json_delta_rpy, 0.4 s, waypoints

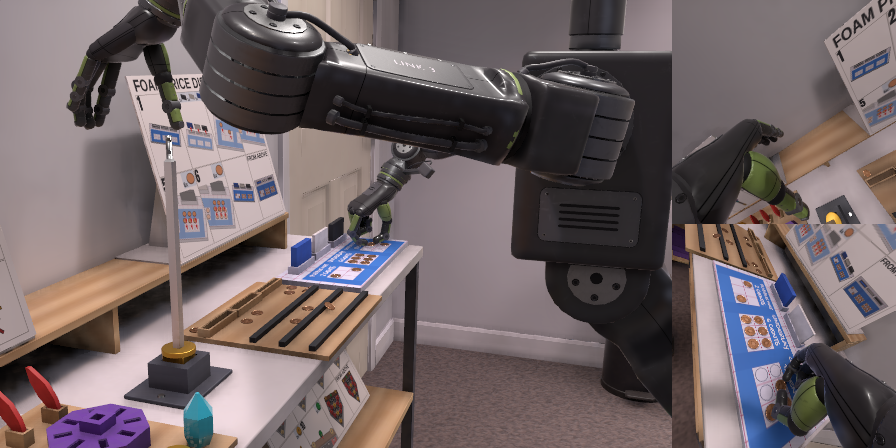R 432 -453 12, -1 -1 -100, 72 69 -1, 6, tips 18 32 107, 18 60 108, 7 45 65, -10 42 57, -21 41 52. L 563 189 325, 0 0 -100, -100 0 0, 96, tips 15 12 123, 21 -106 124, 4 -106 125, -13 -107 122, -28 -104 102. Base. Camera 45 958 395, 30 -93 -22, -95 -31 1

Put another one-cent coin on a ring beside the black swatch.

{"right": {"position": {"x": 1.9, "y": 0.6, "z": -2.0}, "rotation": {"roll": 0.2, "pitch": -0.2, "yaw": -0.3}, "grip": 0.03, "thumb": {"thumb_x": 0.0, "thumb_y": 0.5, "thumb_z": -1.0}, "index": {"index_x": 0.5, "index_y": -2.0, "index_z": -1.0}, "middle": {"middle_x": 0.0, "middle_y": -0.5, "middle_z": 0.3}, "ring": {"ring_x": -0.1, "ring_y": 0.3, "ring_z": -0.1}, "little": {"little_x": 0.4, "little_y": -0.7, "little_z": 0.5}}, "left": {"position": {"x": -0.1, "y": -0.1, "z": 0.0}, "rotation": {"roll": -0.1, "pitch": -0.1, "yaw": 0.0}}, "base": {"forward": 0.1, "left": -0.4, "turn_left": 0.0}}
